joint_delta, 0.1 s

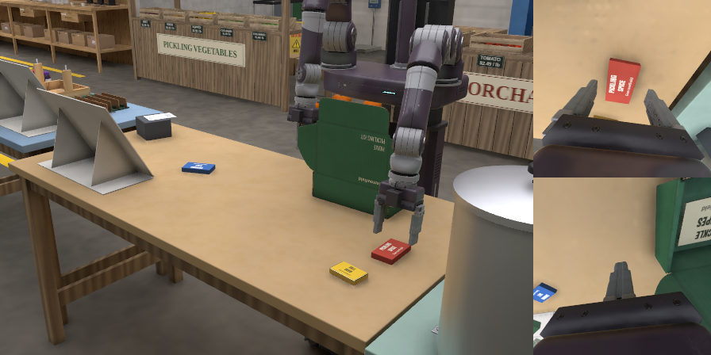R joints -17 12 58 99 -54 2 71, 366 -102 124, 17 3 -99, -1 100 2, 0. L joints 19 80 -6 67 4 32 -21, 578 356 54, 12 0 -99, -2 100 0, 84. Torso joints 784. Base. Camera 1668 922 662, -69 -62 -36, -67 74 0

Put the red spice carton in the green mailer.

R500499500501500500500501 L493510496482503505505500 B500500500
